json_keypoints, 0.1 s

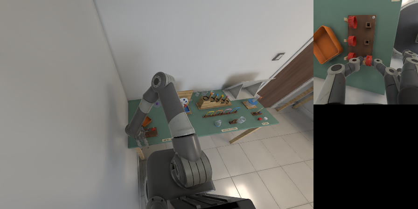R 407 218 51, 23 -18 -96, -97 -5 -22, 3, tips 0 -16 174, 30 108 170, 0 10 175, -30 108 170. Base. Camera 15 146 998, 61 -9 -79, -14 -99 0
{"arm": {"points": [380.2, 238.9, 166.4, 418.3, 218.1, 53.9, 396.3, 217.1, 48.9], "thumb": [0.0, -15.8, 174.1], "index": [30.3, 107.7, 170.2], "middle": [0.0, 10.1, 175.4], "ring": [-30.3, 108.1, 169.9]}, "base": [0.0, 0.0, 0.000]}

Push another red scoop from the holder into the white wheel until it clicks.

{"arm": {"points": [379.8, 239.1, 169.7, 416.6, 218.3, 57.0, 397.1, 217.3, 52.6], "thumb": [0.0, 6.6, 162.8], "index": [30.3, 103.8, 172.3], "middle": [0.0, -20.6, 157.6], "ring": [-30.3, 102.9, 172.3]}, "base": [0.1, 0.0, 0.000]}
